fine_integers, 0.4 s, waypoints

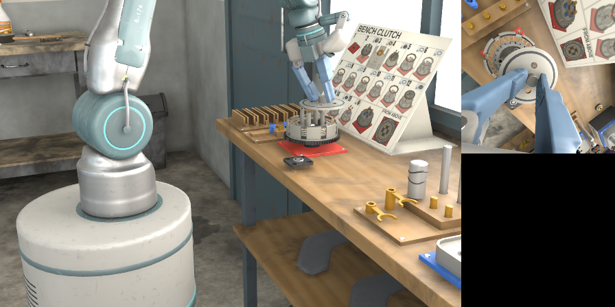R 555 1 132, 25 -12 -96, 50 -83 24, 20. Base. Camera -291 -1059 437, 46 83 -31, 87 -49 -3
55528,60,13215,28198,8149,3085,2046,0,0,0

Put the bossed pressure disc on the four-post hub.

55131,3810,12794,28265,8247,3042,35,-2,0,0
